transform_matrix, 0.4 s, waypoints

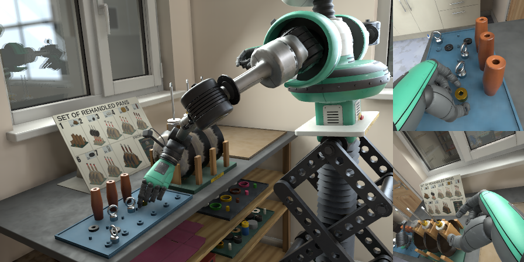R 389 -182 383, 1 88 -47, 100 -2 0, 21, tips 14 22 125, 15 72 126, 6 43 74, -10 40 66, -22 39 59. L 447 409 23, 41 14 -90, 32 -95 0, 21, tips 16 -22 124, 15 -72 126, 7 -43 74, -10 -40 66, -21 -39 60. Base. Camera -275 1145 490, 55 -80 -25, -83 -56 -6
right matrix: 0.006 1.000 0.015 0.389 0.474 -0.016 0.881 -0.182 0.881 0.002 -0.474 0.383; gripper: 0.021; thumb: 0.014 0.022 0.125; index: 0.015 0.072 0.126; middle: 0.006 0.043 0.074; ring: -0.010 0.040 0.066; little: -0.022 0.039 0.059
left matrix: 0.855 0.325 0.405 0.447 0.292 -0.946 0.143 0.409 0.430 -0.004 -0.903 0.023; gripper: 0.021; thumb: 0.016 -0.022 0.124; index: 0.015 -0.072 0.126; middle: 0.007 -0.043 0.074; ring: -0.010 -0.040 0.066; little: -0.021 -0.039 0.060
base: 0.000 0.000 0.000

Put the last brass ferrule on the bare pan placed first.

right matrix: 0.006 1.000 0.015 0.389 0.474 -0.016 0.881 -0.183 0.881 0.002 -0.474 0.383; little: -0.021 0.040 0.059
left matrix: 0.855 0.325 0.405 0.447 0.292 -0.946 0.142 0.409 0.429 -0.003 -0.903 0.023; gripper: 0.000; thumb: 0.015 -0.032 0.125; index: 0.016 -0.060 0.126; middle: 0.007 -0.044 0.074; little: -0.021 -0.039 0.059
